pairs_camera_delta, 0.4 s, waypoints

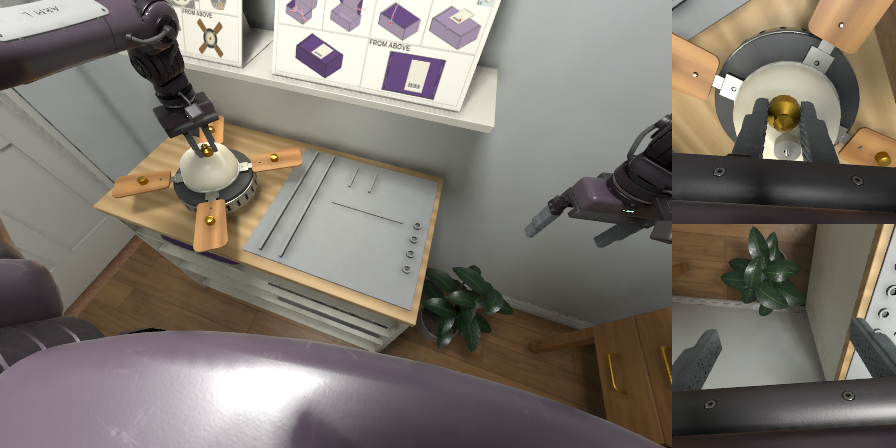R 420 19 470, 0 54 84, -98 -15 10, 110. L -321 -185 640, -1 53 85, -81 50 -32, 26. Base. Head 10 57. Camera 1498, 0 -54 -84

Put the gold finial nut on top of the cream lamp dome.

R: position x=+0 y=+0 z=+0 | L: position x=-69 y=-29 z=+28 rotation rx=-0.4 ry=-11.7 rz=-18.7 grip=-26 | base forward=+0 left=+1 turn_left=+0.0
